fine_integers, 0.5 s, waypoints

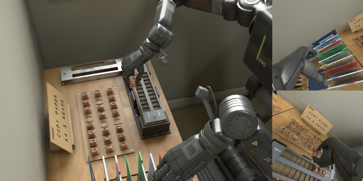R 481 -254 141, 1 0 -100, 99 -16 0, 6, tips 15 31 124, 16 61 125, 7 45 63, -10 42 56, -22 42 51. L 551 229 325, -1 0 -100, -100 0 1, 96, tips 15 12 123, 21 -106 124, 4 -106 125, -13 -107 122, -28 -104 102. Base. Camera 777 508 1015, -25 -61 -75, -93 37 1
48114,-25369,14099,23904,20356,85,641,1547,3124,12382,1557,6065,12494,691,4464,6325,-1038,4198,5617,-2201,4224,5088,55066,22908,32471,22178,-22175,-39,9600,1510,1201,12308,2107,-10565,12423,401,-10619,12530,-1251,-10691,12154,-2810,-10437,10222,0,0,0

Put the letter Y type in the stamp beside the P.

44476,-27758,10656,23927,20396,17,0,1701,4407,11990,1747,4869,12092,687,4470,6322,-1010,4179,5643,-2161,4224,5069,55120,22894,32445,22181,-22178,-43,9600,1510,1201,12308,2107,-10565,12424,401,-10619,12530,-1251,-10691,12154,-2810,-10437,10222,3,4,1
